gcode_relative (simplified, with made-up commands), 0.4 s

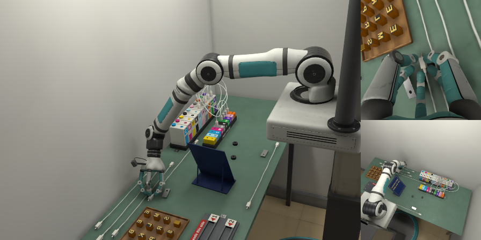R 635 271 826, -16 61 -78, 19 -75 -63, 28, tips 0 -22 147, 20 -7 147, 13 18 147, -13 18 147, -21 -6 147. Base. Camera -82 1171 1775, 45 -76 -48, -88 -46 -10

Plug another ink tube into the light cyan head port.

G91 G1 X-1.2 Y1.1 Z-22.9 A0.0 B0.0 C0.0 S29.4
M100 (middle) 1.3 0.9 1.1
M100 (ring) -1.5 1.0 0.7
M100 (base) 0.0 -0.1 -0.1
